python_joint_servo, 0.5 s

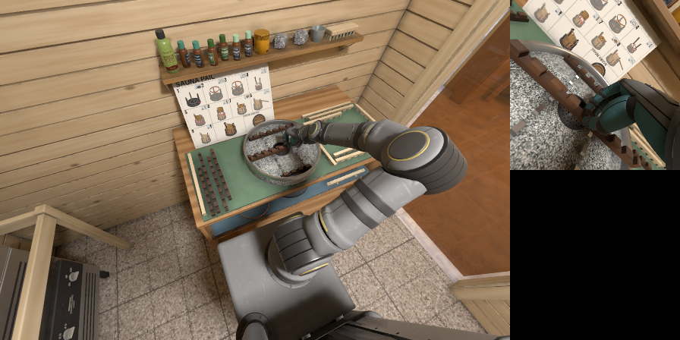R joints 94 41 61 120 -17 8 -36, 451 -197 108, 10 3 -99, 99 5 10, 8, tips 13 29 104, 20 50 105, 5 50 105. Torso joints 521. Base. Head -22 56. Camera 5 131 721, 51 -21 -83, -37 -93 0
arm.servo_j([1.633, 0.718, 1.072, 2.096, -0.288, 0.143, -0.622])
arm.gripper.move(0.008)
arm.move_thumb(0.013, 0.029, 0.104)
arm.move_index(0.020, 0.050, 0.105)
arm.move_middle(0.005, 0.050, 0.105)
torso.move(0.521)
base.move(0.000, 0.000, 0.000)
head.move(-0.383, 0.983)

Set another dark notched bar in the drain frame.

arm.servo_j([1.624, 0.718, 1.043, 2.091, -0.284, 0.123, -0.612])
arm.gripper.move(0.000)
arm.move_thumb(0.015, 0.044, 0.099)
arm.move_index(0.019, 0.042, 0.102)
arm.move_middle(0.004, 0.043, 0.102)
